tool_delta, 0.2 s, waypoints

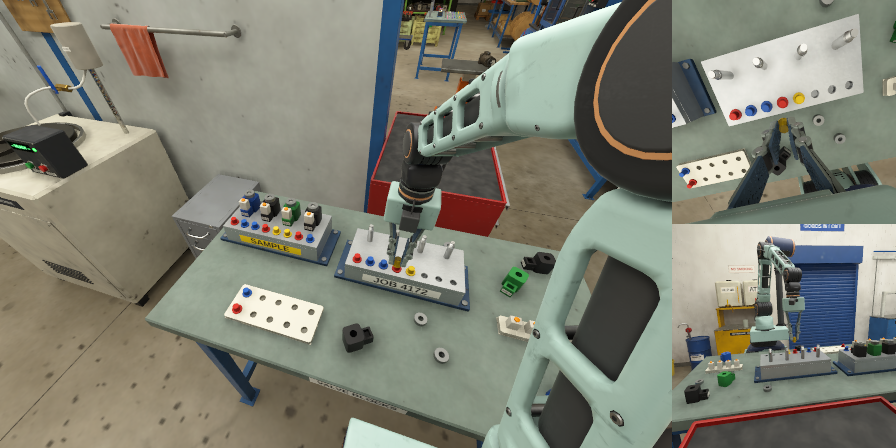R 145 487 400, -1 100 -1, 96 1 -29, 14. Base. Head 17 44. Camera 640, 0 69 72, 100 0 0

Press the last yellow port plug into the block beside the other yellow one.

R515540494499500500492 B500500500
